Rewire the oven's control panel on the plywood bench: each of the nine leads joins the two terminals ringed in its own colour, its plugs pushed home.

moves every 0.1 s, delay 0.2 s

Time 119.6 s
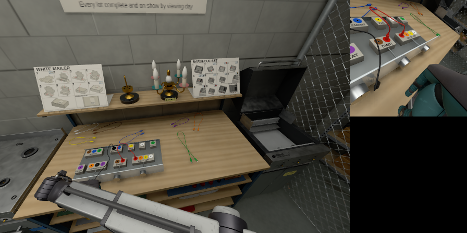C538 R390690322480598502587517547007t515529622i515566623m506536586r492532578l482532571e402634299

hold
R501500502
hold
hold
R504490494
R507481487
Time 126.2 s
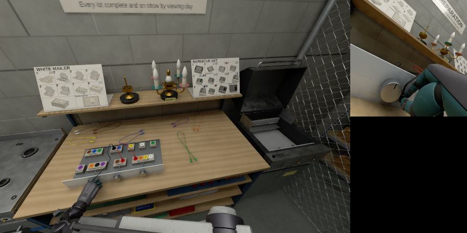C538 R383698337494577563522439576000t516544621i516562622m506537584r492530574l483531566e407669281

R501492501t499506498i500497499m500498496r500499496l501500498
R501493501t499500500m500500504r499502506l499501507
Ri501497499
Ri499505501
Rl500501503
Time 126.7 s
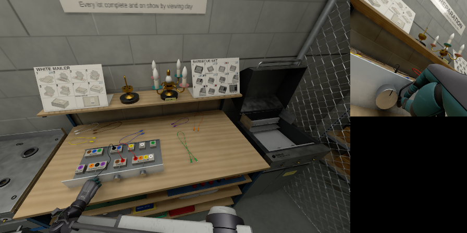C538 R384695337494577563522439576000t516544622i516559621m506537584r492530574l482531566e408666281

R501499501t498495500i499504501m500500501
R507491499t499487500i500503501m500500501
R513482496
R518486493m500500501
R519499493t500496500m500500501
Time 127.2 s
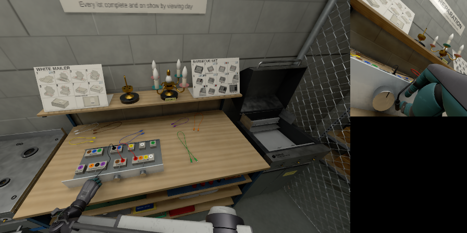C538 R386691336494577563522439576002t515533622i516565623m506537586r491532578l481532570e411662280

R514505496500500499500
hold
hold
hold
R509490500
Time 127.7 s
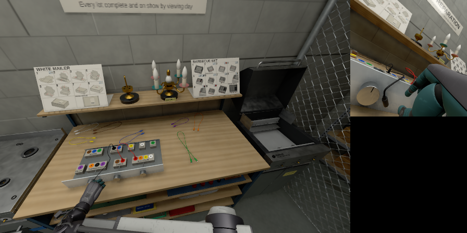C538 R391691334494577563521439576006t515529622i516565623m506537587r491532578l481532570e416662278

R516482499
R517481499
R512487500
R506493501
hold
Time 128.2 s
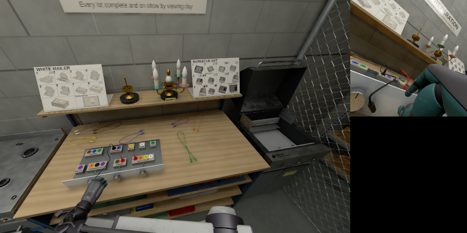C538 R397684333494577563521439577006t515529622i516565623m506537587r491532578l481532570e422656277

R501499501
hold
R500501501
R495507502
R490513504501501499500
R487515504
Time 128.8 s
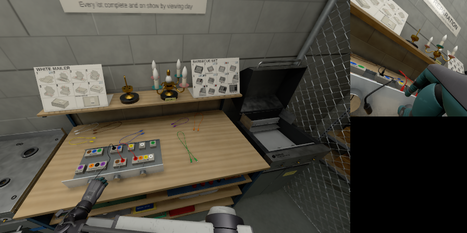C538 R397684333494577563521439576006t515529622i516565623m506537587r491532578l481532570e422656277

R487516504
R487516504500501499500
R487515504501501499500
R487515504
R488515504500501499500
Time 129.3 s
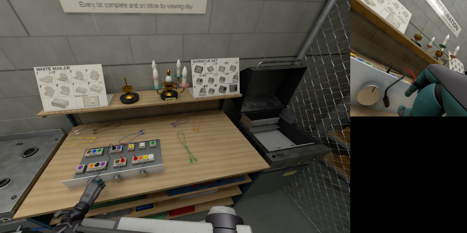C538 R390693335497576564522437575006t515529622i516565623m506537587r491532578l481532570e414663278

R490510504
R492505505500500500500
R494502505
R495501505
hold
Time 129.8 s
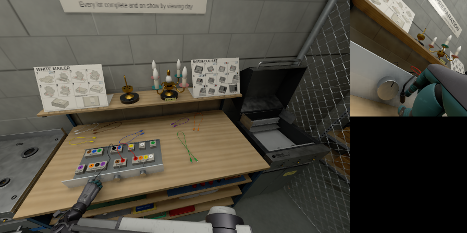C538 R384699337498576565522437574006t515529622i516565623m506537587r491532578l481532570e406670280

R499500502
hold
hold
hold
Rt500505500i500497500
